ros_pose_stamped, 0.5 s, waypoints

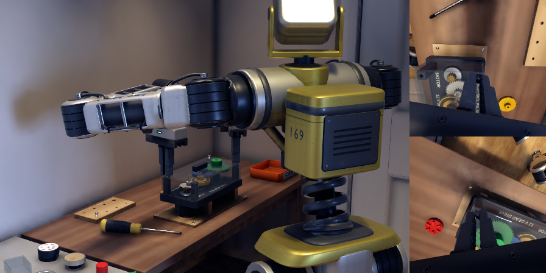R 439 -66 127, 0 0 -100, -92 40 0, 8. L 413 155 126, 0 0 -100, 94 33 0, 8. Base. Camera -1038 776 600, 87 -44 -24, -45 -89 0
right_pose: {position: {x: 0.4386, y: -0.0658, z: 0.1271}, orientation: {x: 0.547, y: -0.837, z: 0.000, w: 0.002}}
right_gripper: {position: 0.0078}
left_pose: {position: {x: 0.4131, y: 0.1552, z: 0.1264}, orientation: {x: -0.580, y: -0.815, z: 0.001, w: 0.001}}
left_gripper: {position: 0.0077}
base: {forward: 0.0000, left: 0.0000, turn_left: 0.000}

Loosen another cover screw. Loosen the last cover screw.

right_pose: {position: {x: 0.4391, y: -0.0651, z: 0.1273}, orientation: {x: 0.922, y: -0.388, z: 0.001, w: 0.001}}
right_gripper: {position: 0.0000}
left_pose: {position: {x: 0.4133, y: 0.1548, z: 0.1262}, orientation: {x: -0.025, y: -1.000, z: 0.001, w: 0.000}}
left_gripper: {position: 0.0000}
base: {forward: 0.0000, left: 0.0000, turn_left: -0.001}
